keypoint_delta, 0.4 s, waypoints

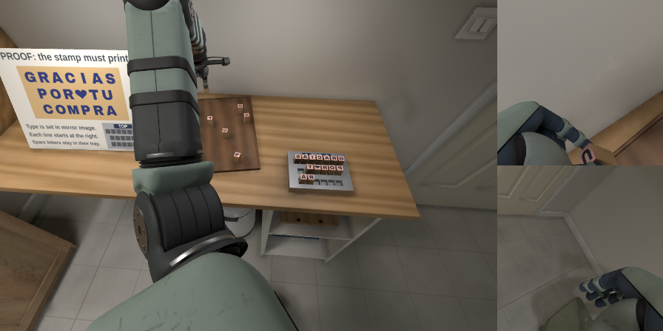R 473 377 -178, 0 100 0, 98 0 20, 81, tips 13 -10 103, 18 89 104, 3 90 105, -11 90 102. L -156 473 700, 0 100 1, 23 1 -97, 4, tips 13 -27 105, 15 -51 106, 5 -37 55, -8 -34 50. Base. Head 58 54. Camera 580, 0 81 58, 100 0 0

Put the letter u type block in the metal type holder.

R500500500500500500500500500 L542499457490500505510500496t502484495i501516494m500500498r500499498 B500500500 E499500
